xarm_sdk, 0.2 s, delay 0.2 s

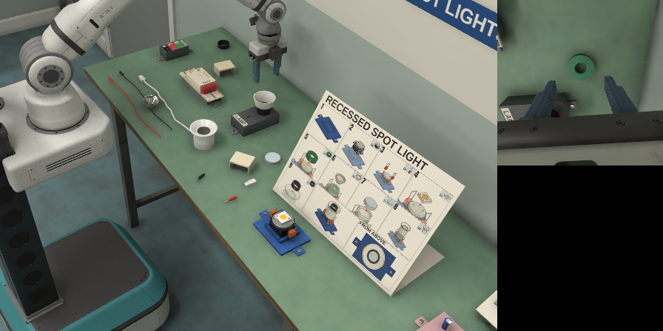R 674 -146 89, 0 0 -100, 100 -7 0, 65. Camera -342 -1278 1086, 48 56 -67, 78 -62 4
arm.set_servo_cartesian([673.5, -146.0, 89.4, -179.9, 0.3, 85.7])
arm.set_gripper_position(498)

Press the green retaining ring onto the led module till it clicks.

arm.set_servo_cartesian([674.3, -146.3, 66.9, -179.9, 0.2, 85.7])
